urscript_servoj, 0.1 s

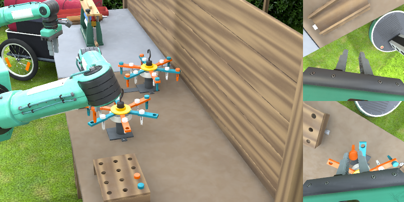R joints 122 43 -110 126 -71 79 52, 441 -159 210, 1 -1 -100, -42 91 -1, 21. L joints 101 71 -80 124 105 -105 5, 438 343 255, 1 -1 -100, -77 -64 0, 28. Torso joints 591. Base. Camera -44 -1518 1038, 42 77 -49, 88 -47 1
servoj([2.1223, 0.7465, -1.9270, 2.1985, -1.2400, 1.3799, 0.9122]) # right
rq_move(206) # right
servoj([1.7690, 1.2474, -1.3910, 2.1636, 1.8297, -1.8265, 0.0829]) # left
rq_move(191) # left
set_torso([0.591])
set_base([0.000, 0.000, 0.0000])

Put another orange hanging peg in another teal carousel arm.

servoj([2.1255, 0.6696, -1.9257, 2.1800, -1.2239, 1.3427, 1.1075]) # right
rq_move(255) # right
servoj([1.7704, 1.2465, -1.3899, 2.1643, 1.8317, -1.8273, 0.0850]) # left
set_base([0.000, 0.000, 0.0005])
